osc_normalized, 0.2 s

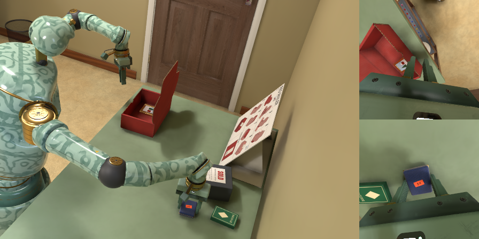R 618 -475 775, -1 -1 -100, -85 53 0, 55. L 512 203 897, 6 -20 -98, -5 98 -20, 21. Base. Camera 147 -1265 1830, 34 73 -59, 94 -32 15

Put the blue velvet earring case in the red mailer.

[0.002, 0.008, 0.322, 0.000, 0.000, -0.007, 0.23, 0.000, 0.000, 0.000, 0.000, 0.000, 0.000, 0.62, 0.000, 0.000, 0.000]
